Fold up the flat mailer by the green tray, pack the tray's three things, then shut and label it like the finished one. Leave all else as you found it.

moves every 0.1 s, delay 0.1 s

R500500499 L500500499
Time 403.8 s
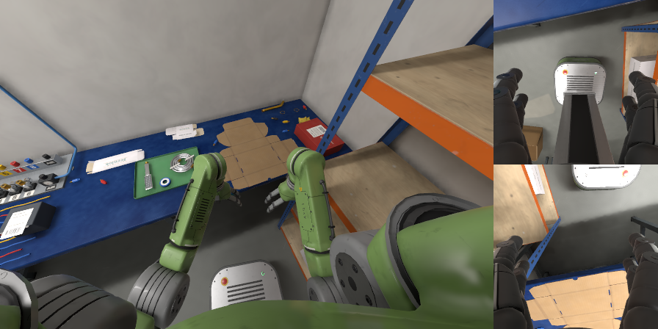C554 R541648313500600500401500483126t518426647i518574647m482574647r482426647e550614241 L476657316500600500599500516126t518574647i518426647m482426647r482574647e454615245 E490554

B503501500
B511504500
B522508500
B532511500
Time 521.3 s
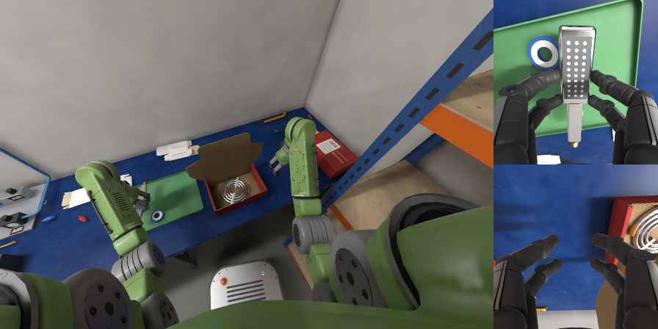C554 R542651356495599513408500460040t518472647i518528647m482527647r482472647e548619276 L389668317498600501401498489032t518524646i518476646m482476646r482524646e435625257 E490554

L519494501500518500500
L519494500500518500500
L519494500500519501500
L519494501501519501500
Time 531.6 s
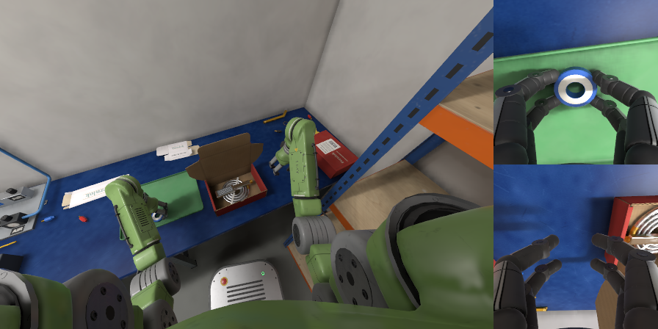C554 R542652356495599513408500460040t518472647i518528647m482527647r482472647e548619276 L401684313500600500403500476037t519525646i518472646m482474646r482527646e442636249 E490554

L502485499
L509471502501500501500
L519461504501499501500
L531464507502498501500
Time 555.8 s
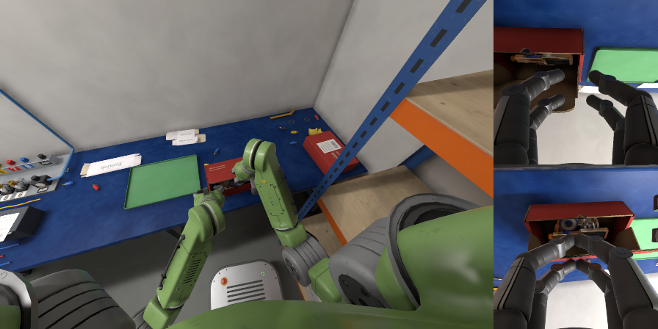C554 R498640338480592533405490469000t518492646i518505647m482506646r482494646e542627263 L467643321485579559404501474029t518523646i518478647m482477647r482523647e448632228 E490554

R501507495497500499500r500503498 L494478530483501493500
R503516490494500498500r500503499 L492481542484501493500
R504518490494500498500t500503499m500496498 L493492548486500494500
R503517490494500498500r500503499 L497502550489500495500
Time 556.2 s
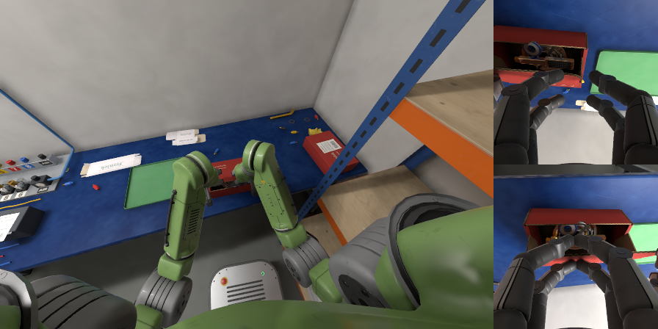C554 R499644335481594528405490469000t518492646i518505646m482506646r482494645e543627261 L465635335494593537403504474029t518523646i518478647m482478646r482523647e455620254 E490554

R503517491493500498500 L501510550491500497500
R502518491493500498500i500497498 L503514550493500498500
R502519492493500498500 L504515550494500498500
R502519493493500498500 L504516550494500498500
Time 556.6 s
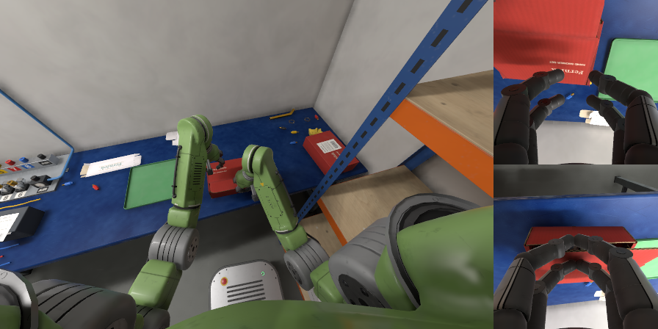C554 R500652331484597519405490471000t518492646i518505646m482506646r482494646e543628260 L466640356499597522404505474029t518523646i518478647m482478646r482523647e457613277 E490554

R502519494493500499500m500497499 L504516550494500498500
R501519495494500499500t500502499r500502499 L506518549495500498500e503477545
R501519496495500498500 L510523545497500498500
R501520496495500498500 L515529539499500499500
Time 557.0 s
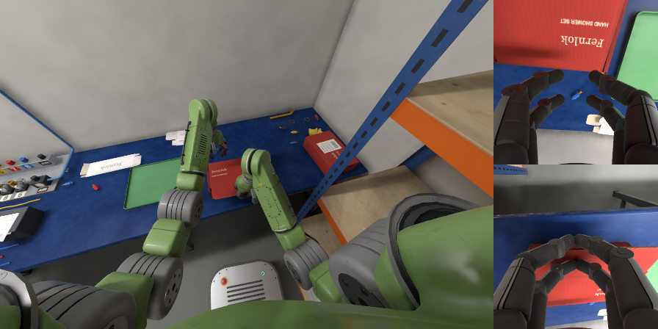C554 R500661329487599509405490472000t518492646i518505646m482507646r482494645e543629260 L468647377502599512404505473029t518523646i518478647m482478646r482523647e459603298 E490554

R501520496 L518535532
R500519497 L519541524
R500520498 L518547513
R500519499 L514545503
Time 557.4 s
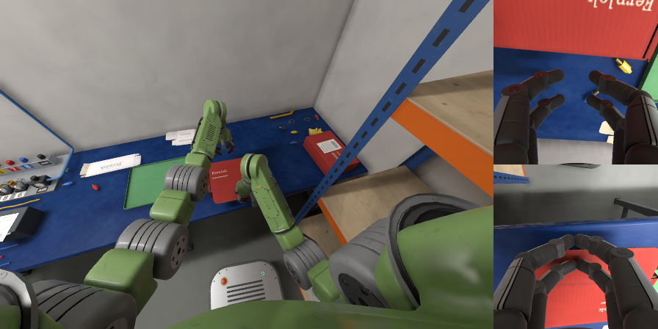C554 R501668328488599506405490472000t518492646i518505646m482507646r482494645e543632260 L474661389502600509404504473029t518523646i518478647m482478646r482523647e462598306 E490554

R500513499 L509529495
L504510493
Rm500497499 L502502495
hold
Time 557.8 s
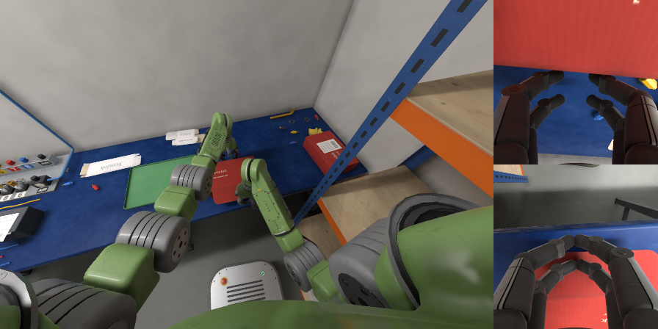C554 R501673328488599506405490472000t518492646i518505646m482506646r482494645e544634259 L478673389502599511404505473029t518523646i518478647m482478646r482523647e464602306 E490554

hold
Rr500501500
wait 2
R500502499m500498499 L500500498
hold
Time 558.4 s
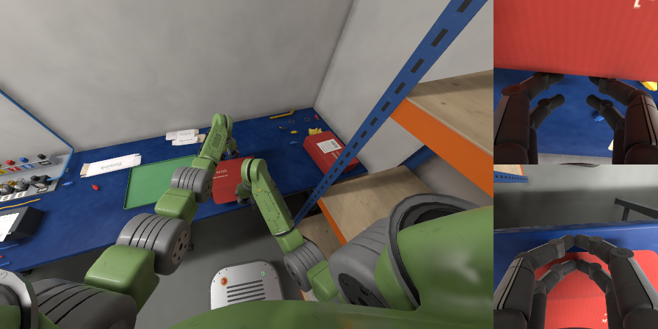C554 R501673328488599506405490472000t518492646i518505646m482507646r482494645e544634259 L478673389502599511404505473029t518523646i518478647m482478646r482523647e464602306 E490554

hold
R500507494499503500500 L504500499500501500500
R500512489499505500500 L508500499500503500500
R501515488500504500500 L510499499500504500500
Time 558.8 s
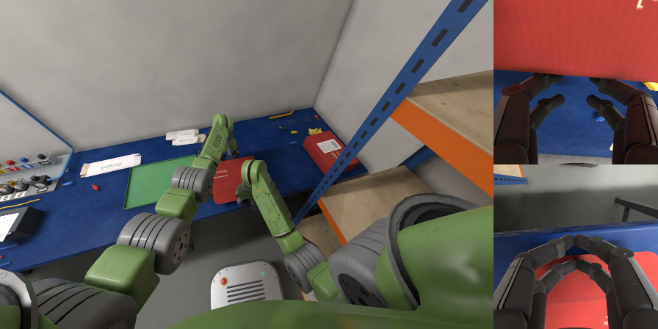C554 R501675326488599506404490476000t518492646i518505646m482507645r482494644e545635257 L480674389502599511403505476030t518524647i518478647m482478646r482523647e465601306 E490554

R501515491502502500500 L510499498500503500500t501499500
R501512495 L506499498
R500505499
R499494504501500501500 L501499498t500498500i500499499
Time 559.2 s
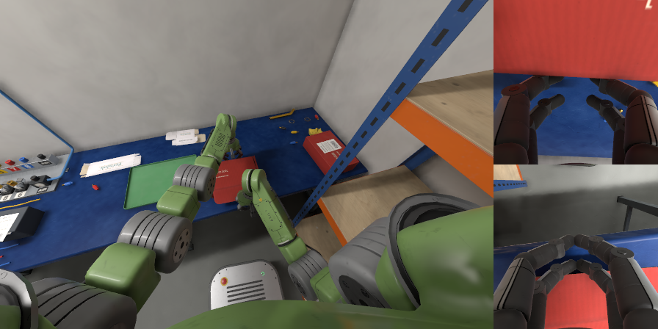C554 R501680323488599508403490477000t518492646i518505646m482507646r482494645e546636254 L482674389502599511402505479030t519524647i518478647m482478646r482523647e466600307 E490554

R498483508502500501500
R497477511503499501500
R496475513 L501500496500500499500
R496477516m500497499
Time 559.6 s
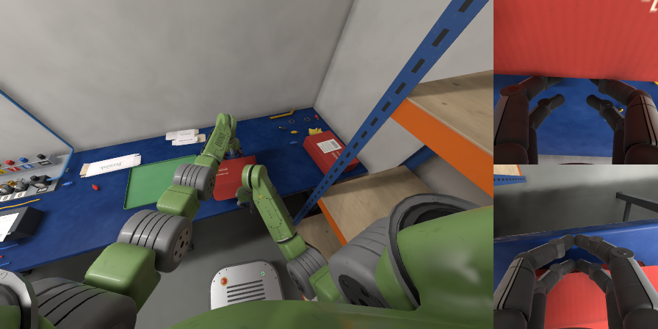C554 R500673327487599510403489477000t518492646i518505646m482506645r482493645e545635256 L483673389503599511402505479030t518523647i518478646m482478646r482523647e466600306 E490554

R496480518501500500500 Li500499501
R495484520r500503499
R494488521 Li500499501
R494493523 Li500499500
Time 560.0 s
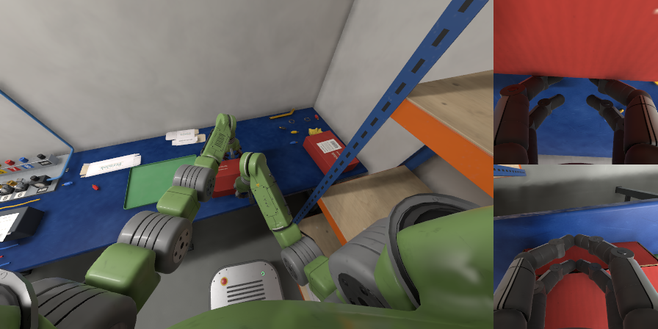C554 R498666335487599511403489477000t518492646i518505646m482506645r482493645e541632264 L483673389503599511402505479030t518523647i518477647m482478646r482523647e466601306 E490554

R495497523
R496500515
R498502506m500497499
R499505500
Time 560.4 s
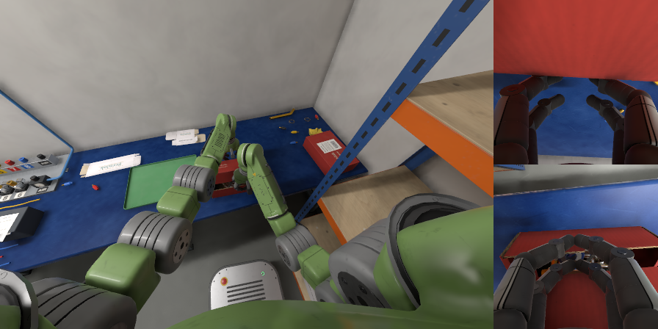C554 R497666342487599511403490477000t518492646i518505646m482506645r482493645e538631270 L483674389503599511402505479030t518523647i518477647m482478646r482523647e466601306 E490554

R500509498r500504499 Lt501499499
R500509498
R500508499 Li500500499
Li500501500
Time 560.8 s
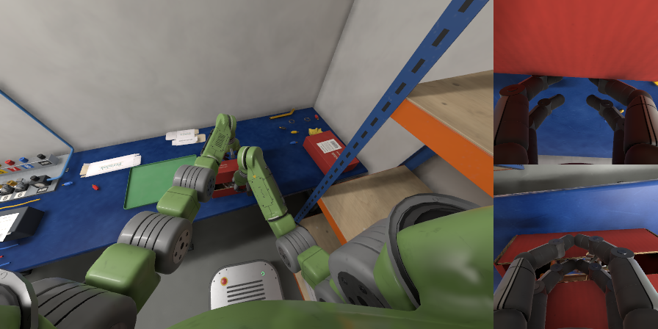C554 R497670341487598511403489477000t518492646i518505646m482506646r482493646e539633269 L483674389503599511402506479030t519522646i518477647m482478646r482523647e466601306 E490554

R500501499
hold
hold
R500500499502500500500 L488482500t500504500i500497500m500496500r500503500
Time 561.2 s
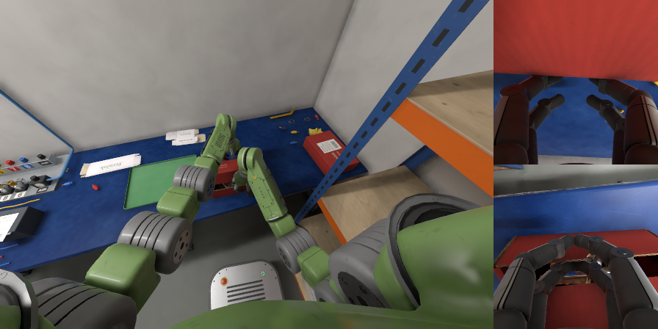C554 R497671341487598511403489477000t518492646i518505646m482506646r482493646e539633269 L483674389503599511402506479029t519522646i518477647m482478646r482523647e466601306 E490554

R500500499505500501500 L477464500500500500500i500496500
R500500499506500501500 L473458492500501500500t499504501m500497500
R500501499506500501500 L475462481i500499500
R500501499506500501500 L478466472
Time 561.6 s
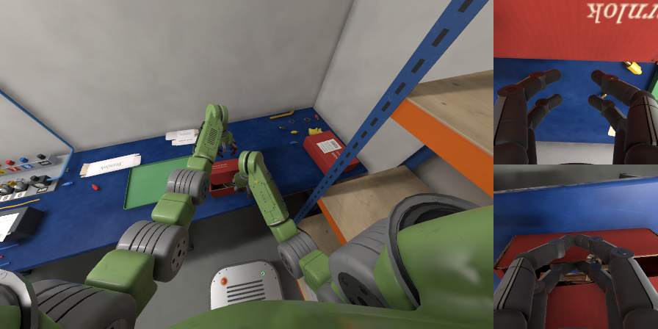C554 R497671342485597519403490476000t518492646i518505646m482506646r482493646e541635265 L473658386504599511402506480037t518527647i518474647m482474647r482526647e460603302 E490554

R501500498506501502500 L482471465t500499500
R501501498506501502500 L490484458
R501501499505500501500 L498497455
R501501499505500501500 L502507466499500501500
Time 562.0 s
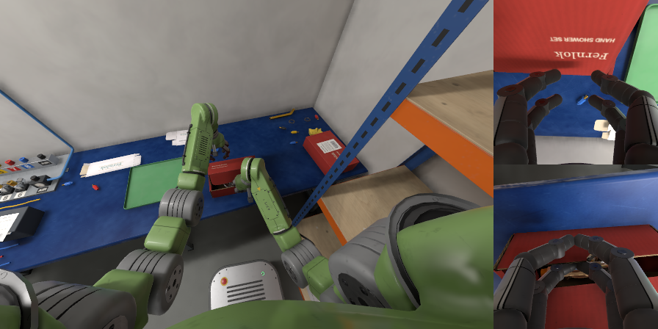C554 R497671342483595528403490476000t518492646i518505646m482507646r482494646e543637260 L469651369504599512402506480036t518526647i518474647m482474647r482526647e458612288 E490554

R501501499505500501500 L502512480
R500501500504500501500 L502514488
R500498500 L503517489
R500493497503501501500 L503519489t501502501
